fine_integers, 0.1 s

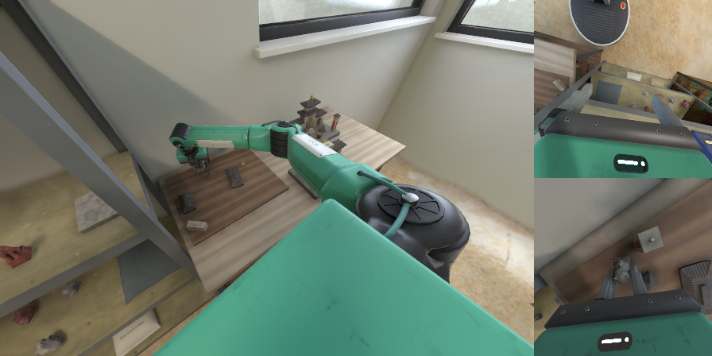R 763 -201 899, 22 -11 -97, -45 -89 0, 27. L 316 280 1221, -1 0 -100, 0 100 0, 110. Base. Head -41 48. Camera 115 -51 1478, 50 -44 -75, -66 -75 0
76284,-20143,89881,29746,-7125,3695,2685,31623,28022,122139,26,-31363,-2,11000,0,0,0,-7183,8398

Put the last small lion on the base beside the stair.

74420,-20972,93476,29774,-6986,3657,46,31580,28039,122146,26,-31368,-18,11000,1,0,0,-7181,8397
